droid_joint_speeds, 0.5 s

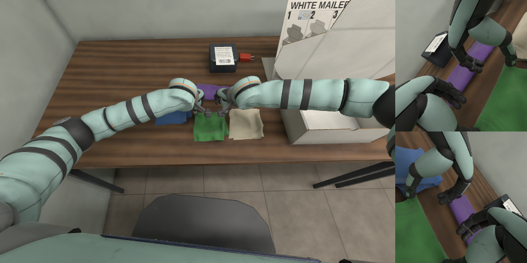R joints 77 41 -87 98 55 -58 82, 523 -37 39, -1 1 -100, 89 45 0, 40, tips 13 13 104, 18 66 105, 3 66 105. L joints 51 31 -54 101 50 -91 83, 511 49 39, -1 0 -100, -97 22 0, 40, tips 12 -13 104, 18 -66 105, 4 -66 105. Torso joints 239. Base. Head 6 54. Camera 131 7 565, 47 6 -88, 10 -100 -1

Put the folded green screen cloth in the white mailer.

[-0.13, 0.00, 0.06, -0.07, -0.08, 0.18, 0.04, 0.50, 0.000, 0.000, 0.000, 0.000, 0.000, 0.000, 0.000, 0.000, 0.000, -0.09, -0.01, 0.04, -0.06, -0.09, 0.24, 0.00, 0.50, 0.000, 0.000, 0.000, 0.000, 0.000, 0.000, 0.000, 0.000, 0.000, 0.000, 0.000, 0.000, 0.000, 0.00, 0.00]
